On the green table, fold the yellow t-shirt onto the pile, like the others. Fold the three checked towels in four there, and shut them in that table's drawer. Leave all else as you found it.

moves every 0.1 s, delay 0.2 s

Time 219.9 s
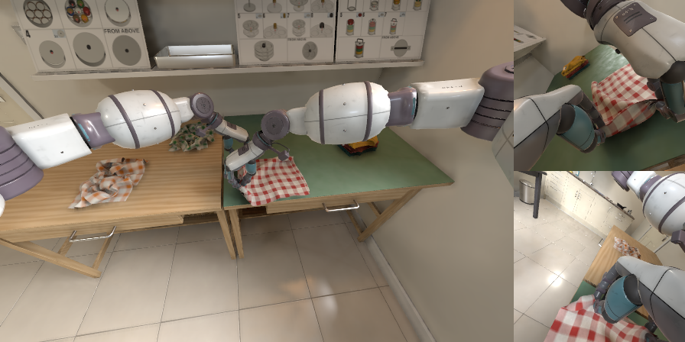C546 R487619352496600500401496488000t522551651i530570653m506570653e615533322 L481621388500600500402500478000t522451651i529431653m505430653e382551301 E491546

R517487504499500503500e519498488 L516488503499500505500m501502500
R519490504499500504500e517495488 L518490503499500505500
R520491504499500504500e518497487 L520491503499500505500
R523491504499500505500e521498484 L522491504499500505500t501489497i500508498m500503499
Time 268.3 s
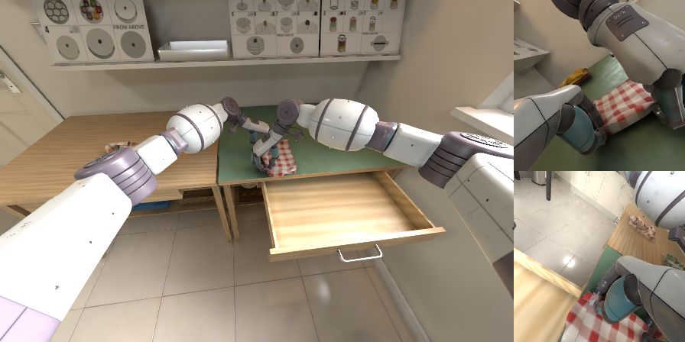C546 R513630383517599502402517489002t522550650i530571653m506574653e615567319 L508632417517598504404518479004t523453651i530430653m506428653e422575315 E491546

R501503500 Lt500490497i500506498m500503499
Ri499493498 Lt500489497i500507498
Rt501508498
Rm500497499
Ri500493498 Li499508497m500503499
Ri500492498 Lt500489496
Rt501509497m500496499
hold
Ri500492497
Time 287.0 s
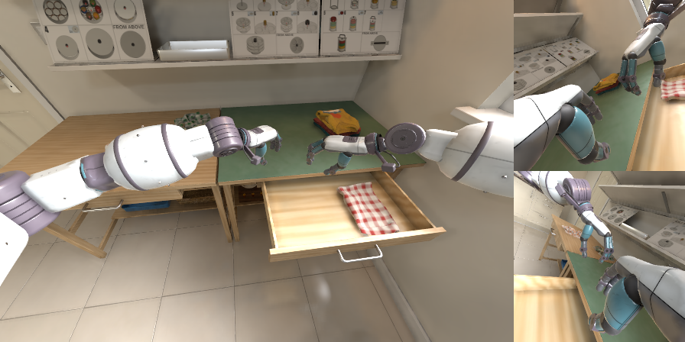C546 R557611366473595518423468555051t521522653i530594655m506594655e667547261 L509608375522593528443535426051t521477653i530406655m506406655e378573292 E491546

R468497515503510502500 L459500504501490500500
R467497516503510502500 L458500504501490500500e480501478
R464496516503511501500e482526527 L457500504502490500500e479499477
R462496516503512501500e478530530 L456499504502489500500e480499477
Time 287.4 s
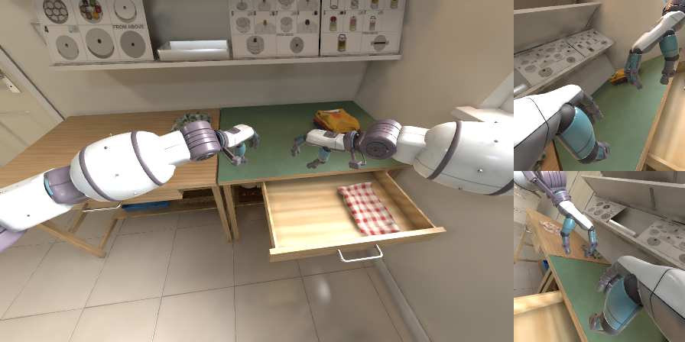C546 R543609373473593525434463565051t521522653i530594655m506594655e662550271 L490607377519593533456538419051t521477653i530406655m506406655e367575282 E491546

R462497516503512501500 L456500503501489499500e482500477
R463496515503511501500 L459500503501490499500e484499479
R465497514502510501500 L461500503501491500500e486498481
R466498513502509500500 L463501503501491501500e488499482
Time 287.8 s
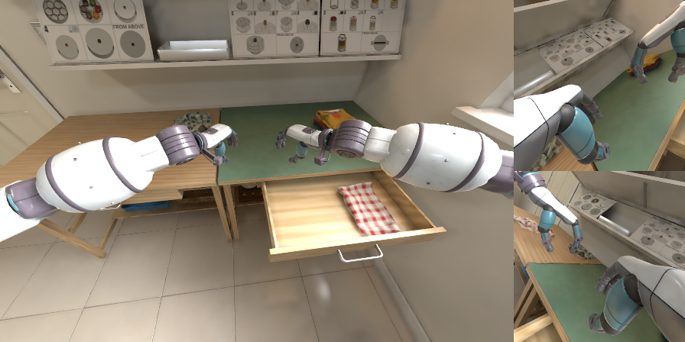C546 R528608380476592532446460574051t521522653i530594655m506594655e653561283 L471607379514592537470540414051t521477653i530406655m506406655e358574272 E491546

R467498512502509500500 L464500503501491501500e489498483
R467499511501509500500 L465500502501492500500e489498483
R468499511501508499500 L467500502501492500500e490498485
R472499510501507499500 L472501502501493500500e492499487
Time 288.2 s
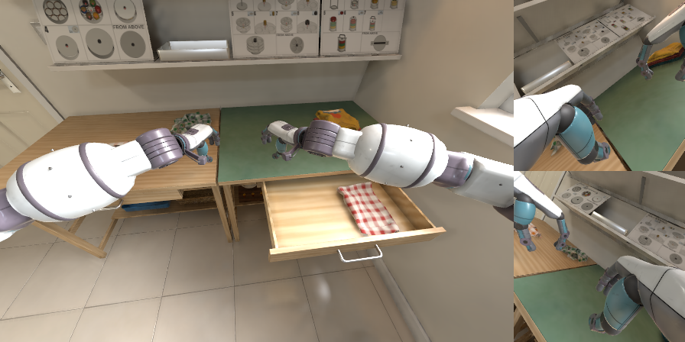C546 R513607386479591536457458580051t521522653i530594655m506594655e641571296 L454607380509591540481541411051t521477653i530406655m506406655e353574264 E491546

R484499506 L484500501500496500500
hold
hold
hold
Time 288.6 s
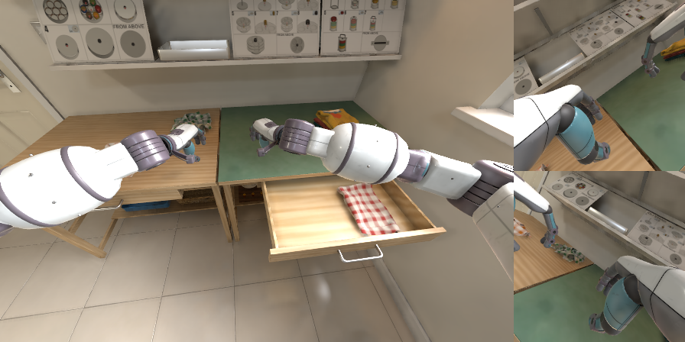C546 R502606390483591538464459584051t521522653i530594655m506594655e630576305 L443607381506591542490542410051t521477653i530406655m506406655e350573258 E491546

hold
R499500500
R499500500 L499500501
R499500500
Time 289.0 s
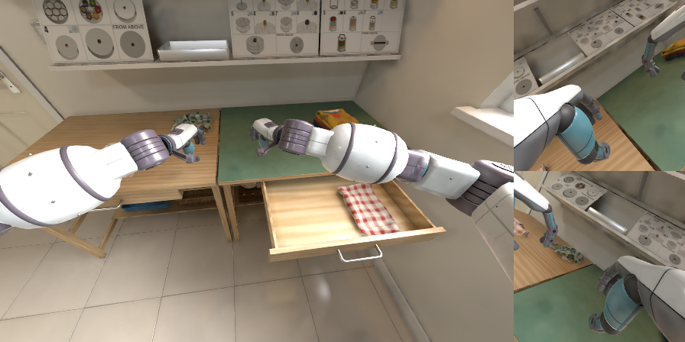C546 R502606390483591538464458583051t521522653i530594655m506594655e629576305 L442607381505591542490542410051t521477653i530406655m506406655e349573258 E491546

hold
hold
hold
B501502500
B504506500
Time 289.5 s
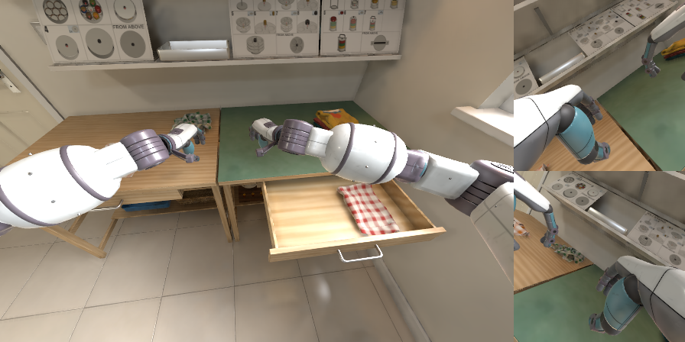C546 R502606390483591538464458583051t521522653i530594655m506594655e629576305 L442607381505591542490542410051t521477653i530406655m506406655e349573258 E491546

B507511500
B511516500
B514521500
B517525499
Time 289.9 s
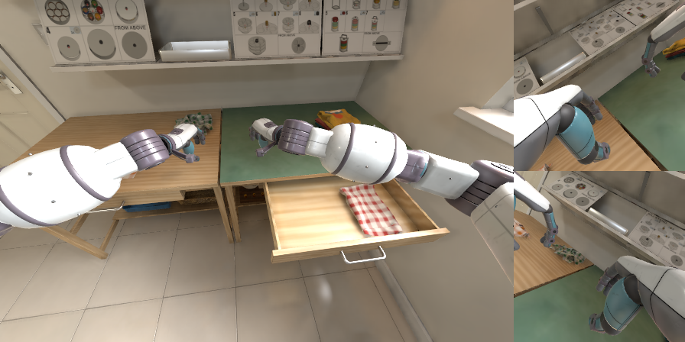C546 R502606390483591538464458583051t521522653i530594655m506594655e629576305 L442606381505591542490542410051t521477653i530406655m506406655e350573258 E491546

L499501500 B519528499
B521531500
B522534500
B523536499
